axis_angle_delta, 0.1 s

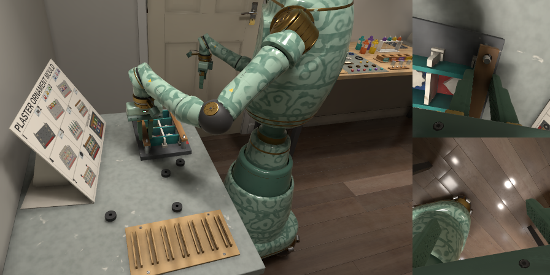R 355 -384 -9, 0 0 -100, 0 -100 0, 110. L 467 277 71, -1 5 -100, 90 43 1, 21. Base. Camera 201 1098 679, 6 -82 -58, -99 -13 8

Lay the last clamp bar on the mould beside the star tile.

right position: 0.0 0.0 0.0
left position: -0.3 0.1 -0.2; rotation: 0.49 -0.28 0.82 0.6; gripper: 0.0
